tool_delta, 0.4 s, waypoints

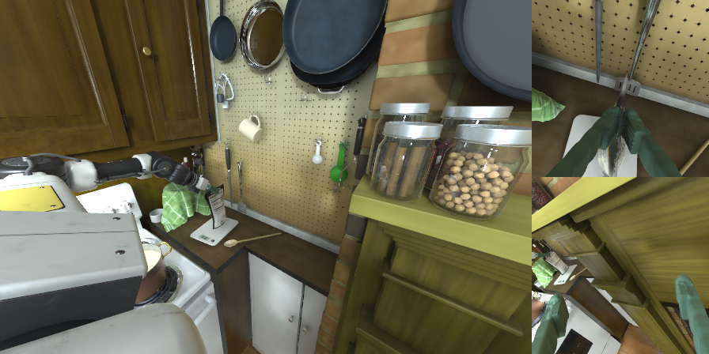R 462 234 -136, -12 31 94, 93 37 0, 124. L -256 402 826, 34 64 69, 90 -1 -44, 2. Camera 643, 0 37 93, 100 0 0

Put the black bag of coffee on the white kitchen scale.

R500500500 L483484511502500499498
